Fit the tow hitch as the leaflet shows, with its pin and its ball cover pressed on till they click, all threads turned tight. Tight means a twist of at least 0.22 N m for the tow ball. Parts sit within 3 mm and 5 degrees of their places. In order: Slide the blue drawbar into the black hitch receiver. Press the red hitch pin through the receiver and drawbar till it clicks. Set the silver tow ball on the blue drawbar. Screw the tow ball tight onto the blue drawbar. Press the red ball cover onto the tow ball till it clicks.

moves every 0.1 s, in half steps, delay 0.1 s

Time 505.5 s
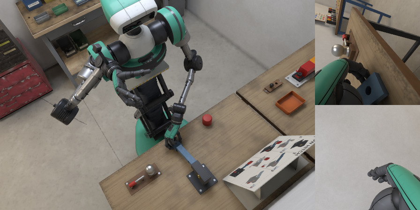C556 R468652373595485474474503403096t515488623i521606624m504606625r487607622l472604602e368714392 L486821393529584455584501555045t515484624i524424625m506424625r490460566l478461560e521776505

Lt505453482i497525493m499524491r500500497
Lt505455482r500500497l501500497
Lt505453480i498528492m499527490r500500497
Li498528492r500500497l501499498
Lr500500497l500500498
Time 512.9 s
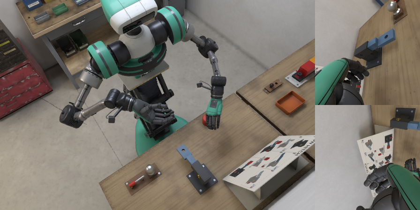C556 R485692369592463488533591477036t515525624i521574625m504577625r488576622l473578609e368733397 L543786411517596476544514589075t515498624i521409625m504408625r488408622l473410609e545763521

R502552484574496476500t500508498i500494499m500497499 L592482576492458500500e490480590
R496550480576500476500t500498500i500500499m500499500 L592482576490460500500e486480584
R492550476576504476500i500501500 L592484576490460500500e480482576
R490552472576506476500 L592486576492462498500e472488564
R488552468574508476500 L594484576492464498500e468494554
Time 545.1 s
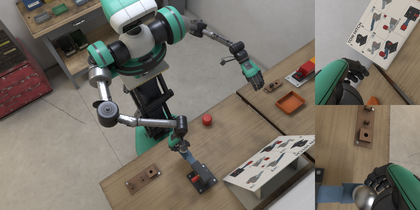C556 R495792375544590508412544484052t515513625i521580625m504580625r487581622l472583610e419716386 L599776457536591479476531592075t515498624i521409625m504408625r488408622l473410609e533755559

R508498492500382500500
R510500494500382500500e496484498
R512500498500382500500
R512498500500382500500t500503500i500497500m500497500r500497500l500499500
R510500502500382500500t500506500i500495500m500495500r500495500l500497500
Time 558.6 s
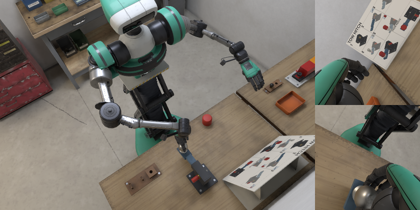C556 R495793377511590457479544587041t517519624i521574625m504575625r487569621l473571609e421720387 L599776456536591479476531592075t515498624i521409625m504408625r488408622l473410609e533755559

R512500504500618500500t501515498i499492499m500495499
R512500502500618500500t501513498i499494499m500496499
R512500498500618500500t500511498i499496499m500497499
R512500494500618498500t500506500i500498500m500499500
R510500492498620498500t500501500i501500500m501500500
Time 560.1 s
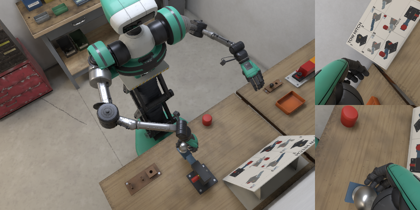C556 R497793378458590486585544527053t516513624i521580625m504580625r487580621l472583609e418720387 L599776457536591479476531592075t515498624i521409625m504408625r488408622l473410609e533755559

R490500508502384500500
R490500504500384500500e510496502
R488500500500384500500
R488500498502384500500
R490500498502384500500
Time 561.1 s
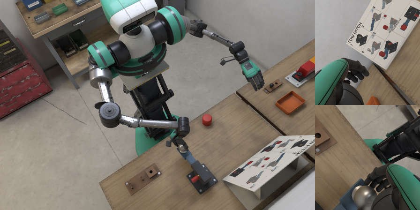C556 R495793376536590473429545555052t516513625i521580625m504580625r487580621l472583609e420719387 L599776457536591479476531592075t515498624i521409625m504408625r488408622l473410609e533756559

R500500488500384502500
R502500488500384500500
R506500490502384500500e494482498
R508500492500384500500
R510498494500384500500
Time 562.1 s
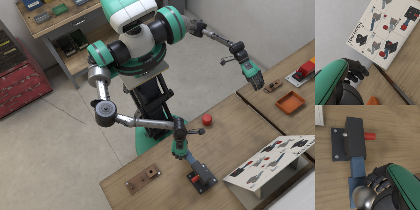C556 R497793375501590544497544410048t515515625i521578625m504578625r487578621l472580609e417714386 L599776457536591479476531592075t515498624i521409625m504408625r488408622l473410609e533755559

R508498506500384500500t500505499i500499500m500500499r500496500l500496500
R502500502500436498500t501519497i499493499m500497499
R496500498500530498500t502533491i499486497m500494498
R490500492500596500500t502536489i499484496m500493498
R488502490500618500500t502533490i500484496m500490498r500499500l500499500e504494500
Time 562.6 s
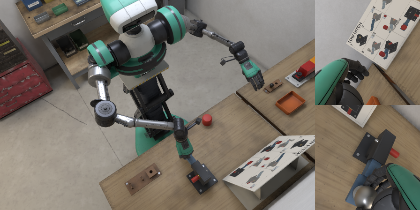C556 R497793376484590541532544416040t516519624i521574625m504575625r487573621l472575609e416714386 L599776457536591479476531592075t515498624i521409625m504408625r488408622l473410609e533755559

R488502492498622500500t501527493i500486497m500490498r500496500l500496500
R486502494498622502500t501521495i500489498m500493499
R486502498500622502500t501515497i499492499m500495499
R486502502500622502500t501511498i499495499m500496499
R488502506500622502500t501508499i499496499
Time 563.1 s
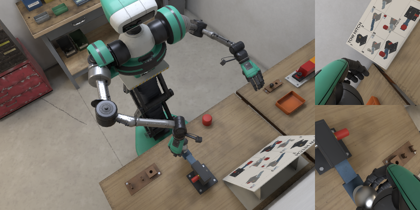C556 R496793375530590532439545435041t516519624i521574625m504576625r487569621l472571609e417714386 L599776457536591479476531592075t515498624i521409625m504408625r488408622l473410609e533755559

R490502510500620502500t501506499i500497499m500497499
R492502512500620502500
R496502514500618500500t501511498i500495499m500496499e510508502
R498500514500618500500t501516498i499492499m500495499
R500500514502618502500t501520496i499490498m500493499
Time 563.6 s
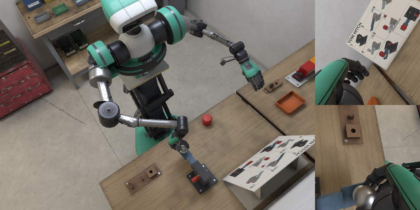C556 R495793376543589486415545527042t516518624i522574625m504575625r487569621l472571609e419717387 L599776457536591479476531592075t515498624i521409625m504408625r488408622l473410609e533755559

R504500512502618502500t501521496i499490498
R506500512500618500500t501519496
R508500512500618500500t501516498i499492499m501494499
R512500510502620500500t502514498i499494499m501495499
R514500506502620500500t505512498
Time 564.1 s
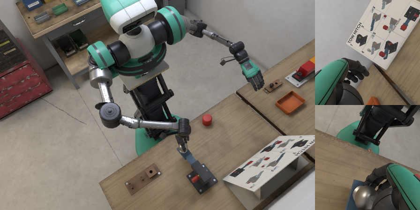C556 R495793377506590456487545589041t512518624i522573625m504575625r487569621l472571609e420720387 L599776457536591479476531592075t515498624i521409625m504408625r488408622l473410609e533755559

R514500502500618500500t507511499i499496499m500497499
R508500502500592498500t509508499i499497499
R502498502500546498500t507507500i499498500m499499500
hold
Rt506511499i499496500
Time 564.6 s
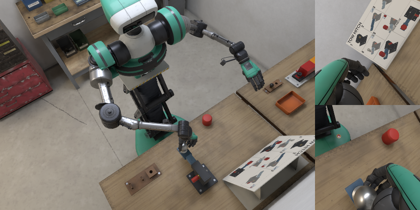C556 R496794377474590464551544574043t514517625i521574625m504574625r487569621l472571609e420721387 L599776457536591479476531592075t515498624i521409625m504408625r488408622l473410609e533755559

Rt506512498m500498499
Rt506523495i499490498m500495498
Rt506539487i499481495m501490497
Rt508550479i499474492m501486496
hold
R502500504500514498500t508549478i500472491m500484495r500499500l500498500
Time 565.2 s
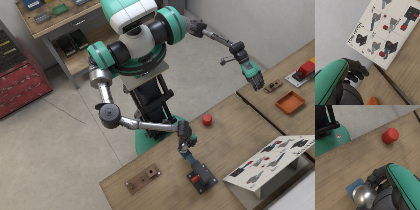C556 R496793377475590464552544573039t515520624i520574625m504574625r487569621l472571609e420721387 L599776456536591479476531592075t515498624i521409625m504408625r488408622l473410609e533755559

R504500502500540498500
R506500500500554500500
R506500500500558500500
R506500498498554498500t513549478e494490496
R504500496498546498500
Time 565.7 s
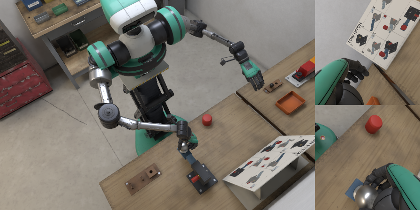C556 R496794378462590477576544548039t510520624i522573625m504575625r487568621l472570609e419721387 L599776457536591479476531592075t515498624i521409625m504408625r488408622l473410609e533755559

R504498498500534498500
R502498498t517548477m501482494
Rt520548477i496472490
hold
hold
R504498498t512527493i498485496m500490497 L472508490502508500500
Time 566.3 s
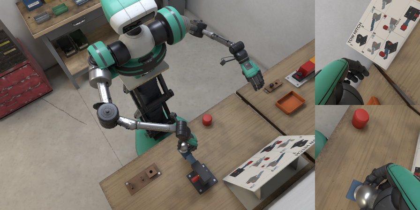C556 R496794378459590484583544534038t508521624i522573626m504576625r487568621l472570609e418720387 L599776457536591479476531592075t515498624i521409625m504408625r488408622l473410609e533756559

R504496498498504498500t499500500i501500500m500499500 L442518478506516500500
Rt500499500i501501500m500501500r500501500l500501500 L418526470510526500500
R504494498t500499500i500502500m500502500r500502500l500502500 L402530464512536498500
Rt501499500i500502500m500502500r500503500l500503500 L396532462514542496500
R504490500i500502500m500503500r500504500l500504500 L394532462514548496500
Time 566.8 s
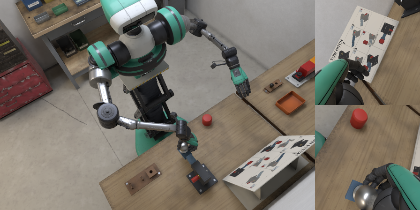C556 R496793378459590484584544532044t508518624i524576626m503578625r487570621l472571609e418720387 L580782450533592479498523597075t515498624i521409625m504408625r487408622l473410609e533754560

R510468504t503491500i499507500m500507500r500510500l500511500 L394532460514550494500
R514440506t505488500i498513499m500512500r500514500l500515500 L394532460514550492500
R496416496498498498500t505489500m501511500r500514500l501511500 L396532462514550492500
R470406484496494494500t504495500i499505500m501506500l501505500 L396534462512548490500e530506456
R438416472496492490500i499500500m500500499 L398540462510544490500e510530450
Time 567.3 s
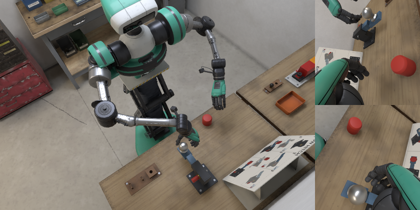C556 R497778377461590482584543532068t513506624i522589625m504590626r487586621l472587609e417715386 L551791439530593477544508590075t515498624i521409625m504408625r487408622l473410609e543749555

R416432462494492490500m500497499l500502500 L406546462508536492500
R402452454494492490500m500497500l500503500 L434550470504524494500
R396470452494490488500 L466548480502514498500
R394482452492488488500 L488530492500506500500
R394490452492488488500
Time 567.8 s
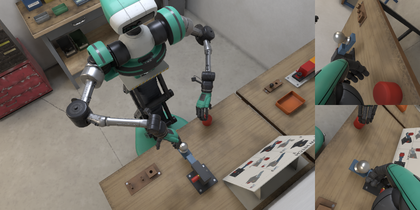C556 R473764366473593473586536537067t514506624i521588625m504588625r487588621l473588609e390709385 L533804431530592475564500577075t515498624i521409625m504408625r487408622l473410609e543758544

R392498452494488486500
R392500450494488486500 L500498500500500500500
R392504450492490486500
R392508450492490486500
R394518452494490488500
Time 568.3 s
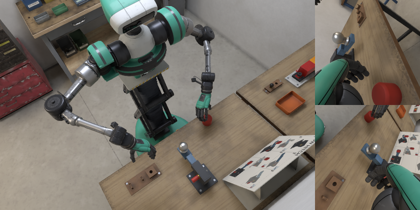C556 R444764353489593464585527544067t514506624i521588625m504587625r487588621l473588610e362710396 L533804431530592475565500576075t515498624i521409625m504408625r487408622l473410609e542758544

R396524452494490488500
R400534454494490488500
R406542456496492490500
R424542464498494494500
R444534474498496496500
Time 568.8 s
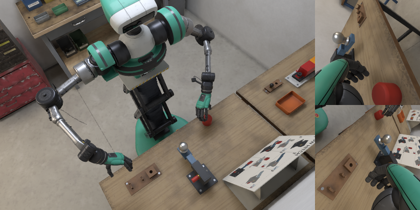C556 R417772341502591459584520550067t514506624i521588625m504587625r487588621l473588610e348711408 L533804431530592475565500576075t515498624i521409625m504408625r487408622l473410609e542758544

R472520486498498498500
R492506496
hold
hold
hold
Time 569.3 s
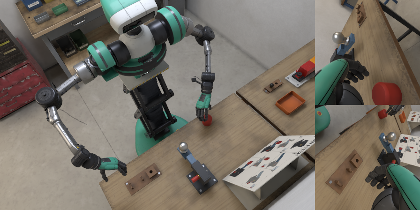C556 R412776339504591458584519551067t514506624i521588625m504587625r487588621l473588610e347711409 L533804431530592475565500576075t515498624i521409625m504408625r487408622l473410609e542758544

L500500500
hold
R502500502
hold
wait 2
L504516498
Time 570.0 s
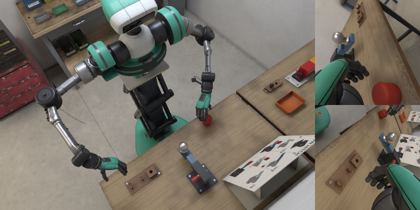C556 R412776339504591458584520551067t514506624i521588625m504587625r487588621l473588610e347711409 L533804431530592475565500576075t515498624i521409625m504408625r487408622l473410609e542758544

L506534496t500496500i500504500m500503500r500503500l500501500
L508546494t500494500m500502500r500505500
L508546492t501478499i500512500m500506500r500505500
L506542494t500498500i500502500m500503500
L506534496500500498500l499497499
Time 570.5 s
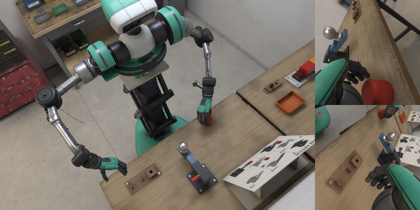C556 R412776339504591458584520551067t514506624i521588625m504587625r487588621l473588610e347711409 L535814430529592475565500576056t515486624i521417625m504412625r488413622l474415610e541761542

L504520498t500509500i500497500l499497499
Lt500504500
Lt500501500l499497499
Lt500496500i500504500m500503500r500503500
Lt500494500i500506500m500505500r500505500l499499499
Lt500494500r500505500l499498499
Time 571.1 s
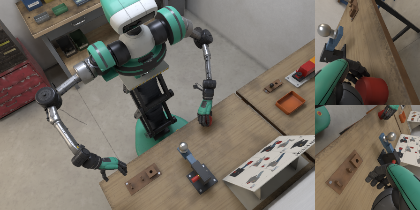C556 R412776339504591458584520551067t514506624i521588625m504587625r487588621l473588610e347711409 L535818429530592475565500576064t515493624i521414625m504414625r488414622l473416611e540762541

L500500500t500495500i500505500m500505500r500505500l499498499
Lt500500501i500501500m500505500r500505500l499497498
Lm500505500r500505500l499497498
Lt501490499i500505500m500501500r500504500l499500498
Lt503468494i500515498m500505499l499504498
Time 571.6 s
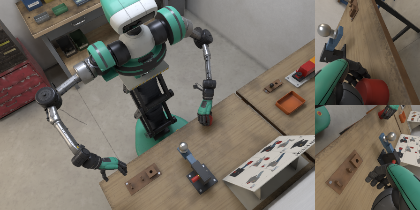C556 R412776339504591458584520551067t514506624i521588625m504587625r487588621l473588610e347711409 L535818429530592475565500576055t515490625i521419625m504421625r488422622l473418611e540762541

Lt504452484i499524495m500510497
Lt505451482i499527494m500514497
Lt505452481i499531493m501518496r500502500l500502500
Li499532492r500507499l500503500
hold
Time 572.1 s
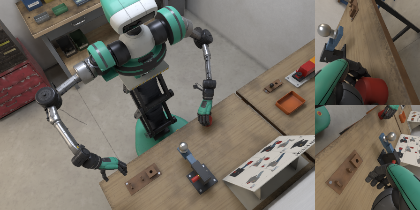C556 R412776339504591458584520551067t514506624i521588625m504587625r487588621l473588610e347711409 L535818429530592475565500576050t515483624i521419625m503419625r487424622l472422609e540762541

Lt504453481m501519495r501507499
hold
L498496498
L494474492500502500500
L486450480
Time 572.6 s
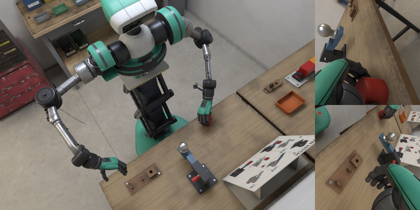C556 R412776339504591458584520551067t514506624i521588625m504587625r487588621l473588610e347711409 L535817429530592475565500576050t516484624i521419625m503419626r488426622l472425609e540762541

L474436460500506500500
L460436444500508500500
L454440434500512500500
L452444432500514500500
L450446430500514500500e490518414
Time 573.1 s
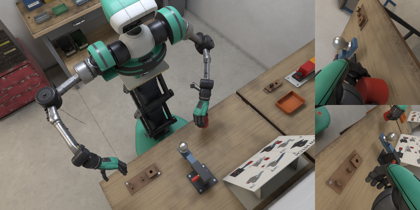C556 R412776339504591458584520551067t514506624i521588625m504587625r487588621l473588610e347711409 L527802417529592473570500572050t516484624i521419625m503419626r488426622l472425609e541765529

L450448430500514500500t502452481r500506499e486514410
L450448430498516502500
L450450430498516502500
L452450430500514500500
L452448430500514500500
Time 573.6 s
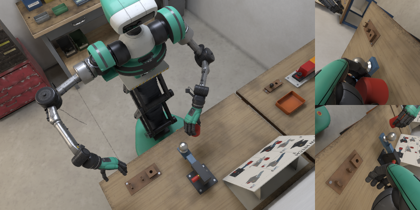C556 R412776339504591458584520551067t514506624i521588625m504587625r487588621l473588610e347711409 L513788398524592469579500561050t516484624i521419625m503419626r487426622l472425609e538767504

L450450430498512500500
L450456432498510500500
L458468444500508500500
L470484458500506500500e488478454
L484494478e498486478
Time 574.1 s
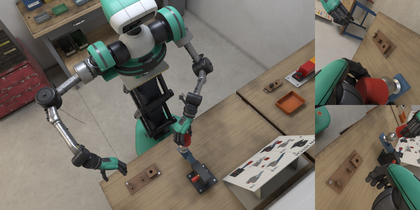C556 R412776339504591458584520551067t514506624i521588625m504587625r487588621l473588610e347711409 L500776380521592467585499552050t515484624i521419625m503419626r487426622l472425609e532761481

L496498494
hold
hold
L502510504502500504500
L502522508504500508500
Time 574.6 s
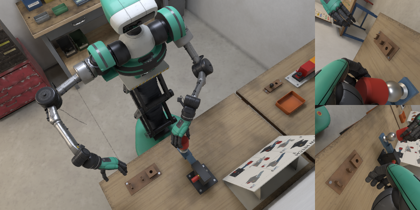C556 R412776339504591458584520551067t514506624i521588625m504587625r487588621l473588610e347711409 L498776377520592467586500551050t515484624i521419625m503419626r487426622l472425609e532759478

L500532506t501452481m502518495
L500536504
L500538502
L500540502
L500536500
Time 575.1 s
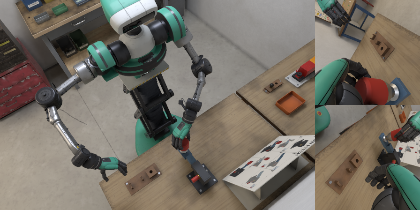C556 R412776339504591458584520551067t514506624i521588625m504587625r487588621l473588610e347711409 L498784378517593468586502551050t513484624i521420625m504419626r487426622l472425609e531762481

L500530500
L500524500
L502520500
L502526500t505452481i499530492r501507499
L502532500
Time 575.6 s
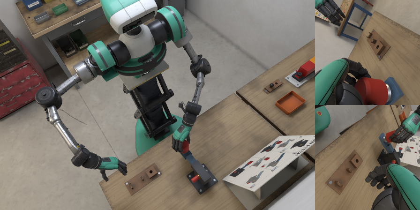C556 R412776339504591458584520551067t514506624i521588625m504587625r487588621l473588610e347711409 L497790378517593467586502551050t512484624i521420625m504419625r487426622l472425609e530764483

L504532500t508451480i499528493m500516496r501507498
L504530500
L504518500
L504508500
L504498500
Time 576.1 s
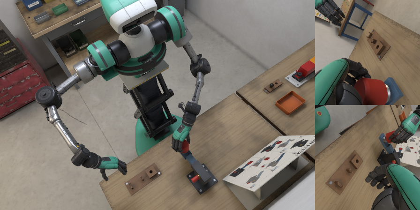C556 R412776339504591458584520551067t514506624i521588625m504587625r487588621l473588610e347711409 L497791378517593467586503551049t511485624i522421625m503420625r487426621l472425609e530764483

L504492500
L504490500
hold
hold
L498492498
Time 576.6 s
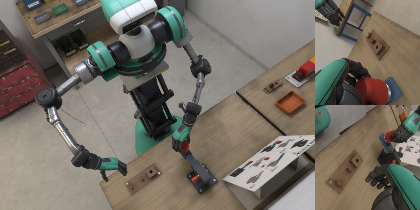C556 R412776339504591458584519551067t514506624i521588625m504587625r487588621l473588610e347711409 L497790378517593469586502551050t513484624i522420625m503419625r487426621l472425609e530763483

L496492498
L496496498
L498498498t503462489i498522496m501512498r500505499
Lt500486498i499508499m500504499r500501500
Lt500501500i500499500m500499500r500499500l500499500
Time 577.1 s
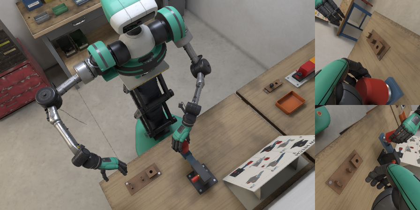C556 R412776339504591458584520551067t514506624i521588625m504587625r487588621l473588610e347711409 L497790378517593468586502551050t514485624i522420625m504420625r487427621l472425609e530763482

L500496500t500501500m500499500r500498500l500498500
Lt500501500i500498500m500498500r500498500l500497500
L500496500t500501500i500498500m500497500r500497500l500497500
L500492502t500504499i500494500m500494500r500493500l500493500
L502470502t500511499i500490500m500490500r500488500l500487500
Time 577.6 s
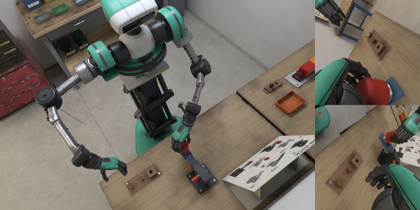C556 R412776339504591458584520551067t514506624i521588625m504587625r487588621l473588610e347711409 L497790378517593468586502551057t514489624i522417625m503416625r487423621l472421609e530763482

L508446500t501513500i499486500m500486500r500484500l500486498
L526432500t501512501i499487500m500487500r500485500l500488497
L546430502i499493500m501493500l500493497
L568448504t500502500i499500500m501499500
L584470506i500503500m500503500
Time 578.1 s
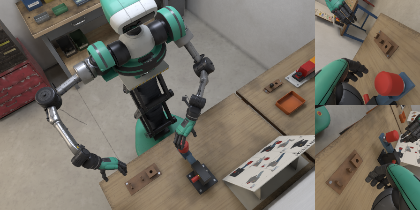C556 R412776339504591458584519551067t514506624i521588625m504587625r487588621l473588610e347711409 L504774378517593468586502551089t515504625i521400626m504400625r487404622l472404607e534759480

L592484506
L590490504
L578494504
L560496504
L532496502
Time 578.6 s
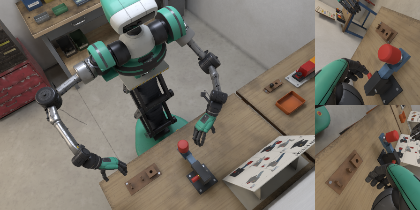C556 R412776339504591458584520551067t514506624i521588625m504587625r487588621l473588610e347711409 L527771379517593468586502551085t515503624i521403626m504403625r487403622l473406607e542754482

L510498500
hold
hold
hold
hold
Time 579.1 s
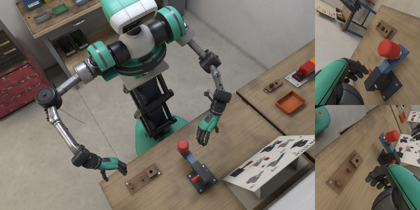C556 R412776339504591458584520551067t514506624i521588625m504587625r487588621l473588610e347711409 L529770379517593468586502551085t515503624i521403626m504403625r487403622l473406607e543753483

hold
hold
hold
hold
